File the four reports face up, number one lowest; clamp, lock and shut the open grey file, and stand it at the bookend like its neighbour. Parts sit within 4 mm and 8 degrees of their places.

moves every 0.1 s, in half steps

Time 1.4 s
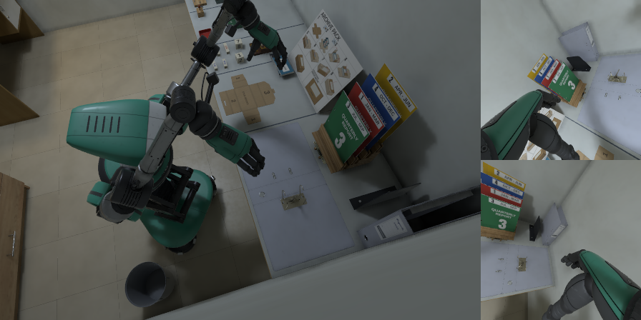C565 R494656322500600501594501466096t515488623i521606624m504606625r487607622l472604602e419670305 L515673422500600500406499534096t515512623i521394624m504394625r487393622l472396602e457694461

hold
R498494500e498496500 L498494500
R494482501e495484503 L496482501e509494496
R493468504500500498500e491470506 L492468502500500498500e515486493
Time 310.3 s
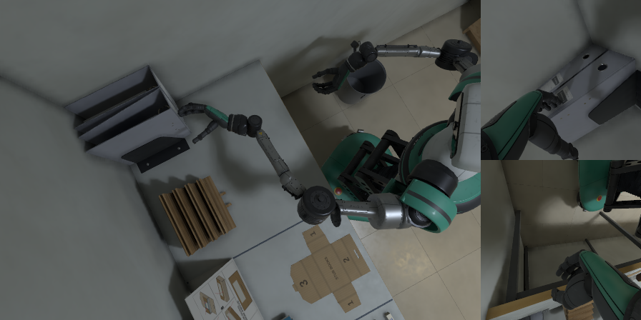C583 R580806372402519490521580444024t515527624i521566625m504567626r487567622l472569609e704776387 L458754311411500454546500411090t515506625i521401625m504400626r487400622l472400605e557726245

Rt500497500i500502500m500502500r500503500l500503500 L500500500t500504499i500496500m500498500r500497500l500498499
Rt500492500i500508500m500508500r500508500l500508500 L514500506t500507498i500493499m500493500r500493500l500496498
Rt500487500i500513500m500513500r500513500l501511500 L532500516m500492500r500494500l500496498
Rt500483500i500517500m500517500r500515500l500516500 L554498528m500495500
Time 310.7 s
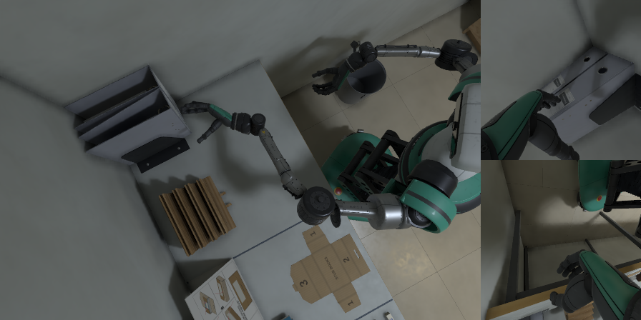C583 R580806372402519490521580444043t515518625i521576626m504576626r487577622l473578609e704776387 L462754313412500453547500412096t515512623i521394624m504394626r487393622l472396603e557726244

Rt500482500i500518500m500518500r500517500l500516499 L568498538
Rt500481500i500518500m500518500r500518500l499516497 L576498542e502488510
Rt500481500i500518500m500518500r500518500l500514495 L574500540e502488516
Rt500484498i500513499m500516499r500514500l500512494 L560500532
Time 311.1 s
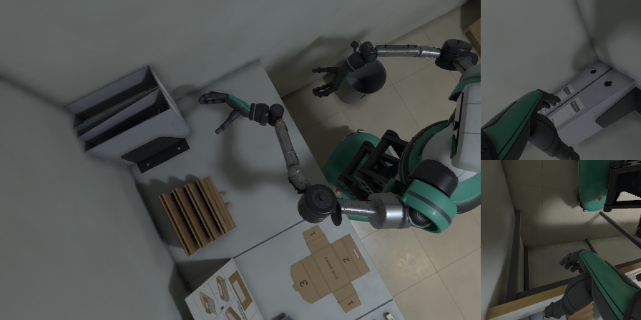C583 R580806372402519490521580444090t515494625i521600626m504599626r487599622l472598606e704776387 L478754321411500453547500411096t515512623i521394624m504393626r487393622l472396602e557724246

Ri500509498r500509500 L542500524
Rr500506500 L522500512
hold
hold
hold
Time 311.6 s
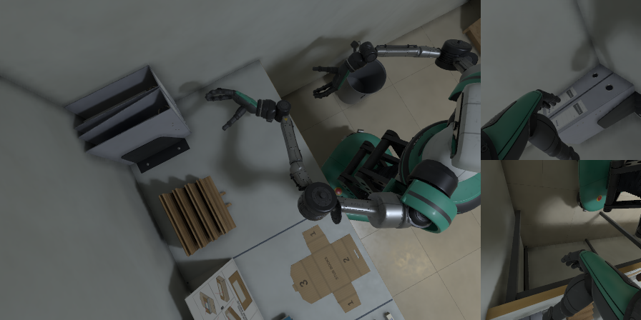C583 R580806372402519490521580444096t515488623i521606624m504606625r487607622l473601604e704776387 L482754323412500453547500412096t515512623i521394624m504393626r487393622l472396602e557724247

hold
hold
L498500500
hold
L500500500
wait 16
Rl499502499
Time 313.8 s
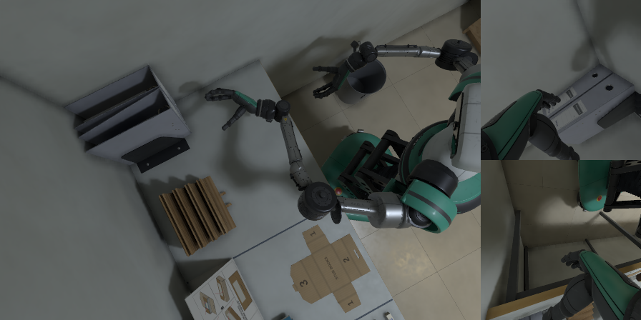C583 R580806372402519490521580444096t515488623i521606624m504606625r487607622l473602603e704776387 L482754323412500453547500412096t515512623i521394624m504393626r487393622l472396602e557724248

hold
hold
hold
hold
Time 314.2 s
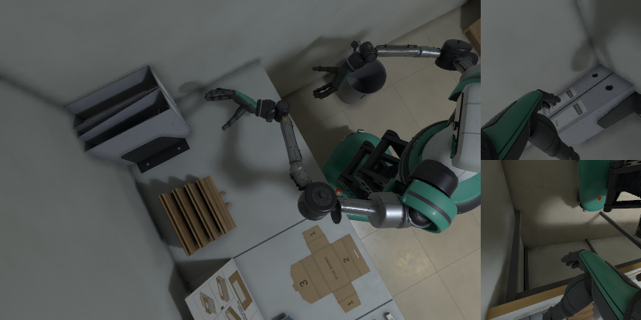C583 R580806372402519490521580444096t515488623i521606624m504606625r487607622l472604602e704776387 L482754323412500453547500412096t515512623i521394624m504393626r487393622l472396602e557724248

hold
hold
hold
hold
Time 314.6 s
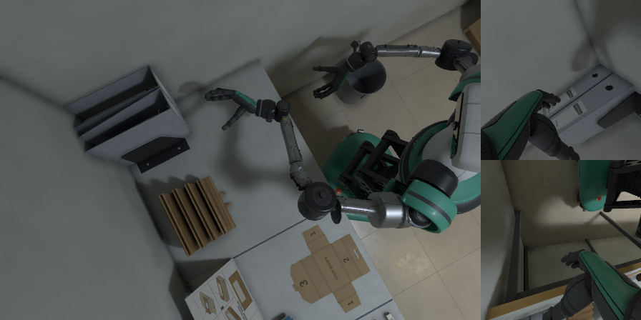C583 R580806372402519490521580444096t515488623i521606624m504606625r487607622l472604602e704776387 L482754323412500453547500412096t515512623i521394624m504393626r487393622l472396602e557724248

hold
hold
hold
hold
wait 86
done
